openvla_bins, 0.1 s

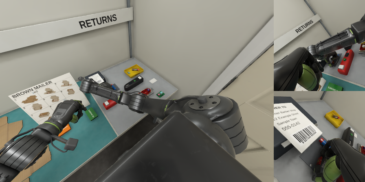R -232 14 738, -7 58 81, 60 -63 50, 18, tips 17 24 107, 17 70 108, 6 43 74, -10 41 66, -21 39 59. L -251 88 457, 6 17 98, -8 98 -16, 0, tips 21 -44 80, 17 -47 124, 6 -44 74, -10 -40 66, -22 -38 60. Base. Head -39 52. Camera 594, 0 -62 -78

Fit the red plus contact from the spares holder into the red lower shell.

128 128 128 128 128 128 31 128 130 128 128 126 128 128 128 128 128 128 128 128 128 128 128 128 128 128 128 128 0 128 128 128 128 128 128 128 128 128 128 128 128 128 128 128 128 128 128 128 128
